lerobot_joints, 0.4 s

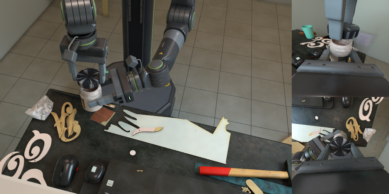R joints 68 -16 39 2 -103 -160, 643 55 208, 0 0 -100, 15 -99 0, 66. L joints 25 4 68 -100 58 -80, 645 53 134, 47 -86 -21, -88 -48 -1, 58. Torso joints 746. Camera 1180 330 783, -65 -14 -74, -24 97 3
{"right_j1.pos": 68.4, "right_j2.pos": -16.1, "right_j3.pos": 38.7, "right_j4.pos": 1.8, "right_j5.pos": -102.7, "right_j6.pos": -159.9, "right_grip.pos": 60, "left_j1.pos": 25.2, "left_j2.pos": 4.3, "left_j3.pos": 67.7, "left_j4.pos": -100.3, "left_j5.pos": 57.9, "left_j6.pos": -80.5, "left_grip.pos": 53, "t1.pos": 746.5}

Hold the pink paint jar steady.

{"right_j1.pos": 67.5, "right_j2.pos": -16.3, "right_j3.pos": 36.0, "right_j4.pos": 1.2, "right_j5.pos": -99.2, "right_j6.pos": -160.2, "right_grip.pos": 51, "left_j1.pos": 25.1, "left_j2.pos": 4.3, "left_j3.pos": 67.8, "left_j4.pos": -100.2, "left_j5.pos": 58.0, "left_j6.pos": -80.5, "left_grip.pos": 44, "t1.pos": 746.5}
